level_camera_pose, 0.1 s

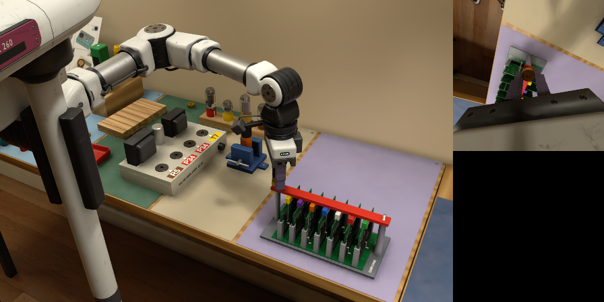R 88 626 825, 0 100 0, -9 0 100, 24. Base. Camera 751, -2 55 83, 100 4 0
R522657456500600500491500600024 B500500500

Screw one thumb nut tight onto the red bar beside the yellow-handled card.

R522657456500600500544500590000
